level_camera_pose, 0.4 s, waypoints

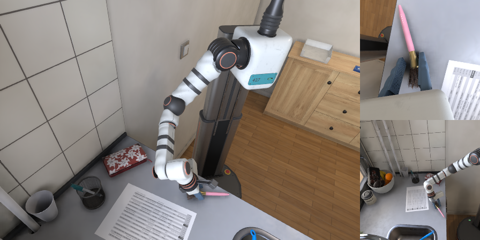R 138 783 397, 47 88 1, 3 0 -100, 37. Camera 1700, 5 69 72, 100 -7 0
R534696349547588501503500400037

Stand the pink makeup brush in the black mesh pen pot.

R534694349547588501503500400000
